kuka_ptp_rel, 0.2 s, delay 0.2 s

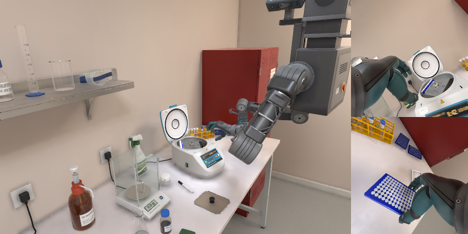R joints 15 15 -24 92 1 -103 76, 483 -222 156, -27 22 -94, 47 -82 -33, 80, tips 15 0 125, 24 94 126, 6 95 125, -11 43 55. L joints 10 48 -64 124 -54 -72 94, 458 170 278, 70 9 -71, -71 -7 -70, 58, tips 15 -10 124, 24 -84 125, 6 -83 125, -10 -40 66. Torso joints 668. Base. Camera -290 1217 798, 68 -67 -31, -71 -70 -3

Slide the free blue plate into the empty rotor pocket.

R: PTP_REL {A1 1.24, A2 -0.15, A3 -1.11, A4 1.02, A5 3.50, A6 0.11, A7 -5.81}
R: GRIP(64.9)
L: PTP_REL {A1 0.28, A2 -4.40, A3 -3.49, A4 -2.38, A5 -5.75, A6 0.63, A7 -0.04}
L: GRIP(58.7)
